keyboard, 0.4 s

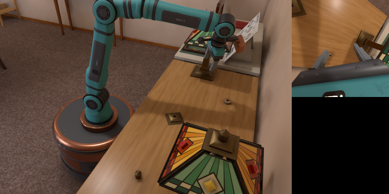R 335 571 1015, -8 97 25, -16 -26 95, 79. Base. Camera 809, 1 62 78, 100 -1 0

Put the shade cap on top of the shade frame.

> a57 f52 s57 k4 l1
